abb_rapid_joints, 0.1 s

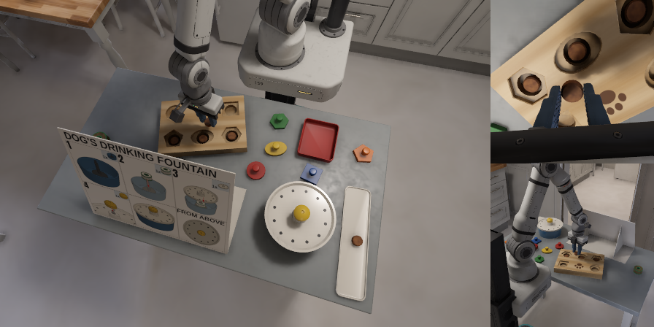R joints 25 16 137 1 27 -15, 372 -146 87, 0 1 -100, -18 -98 -1, 27. Torso joints 539. Base. Camera 720 103 761, -34 -14 -93, -28 96 -5
MoveAbsJ [25.2,15.8,137.5,0.5,27.0,-15.3], vmax, fine, tool0;
g_MoveTo 27.3;
Set_torso [538.7];
Set_base [0.0,0.0,0.0];

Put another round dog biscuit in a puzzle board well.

MoveAbsJ [33.3,18.1,134.7,-0.1,27.4,-22.9], vmax, fine, tool0;
g_MoveTo 26.0;
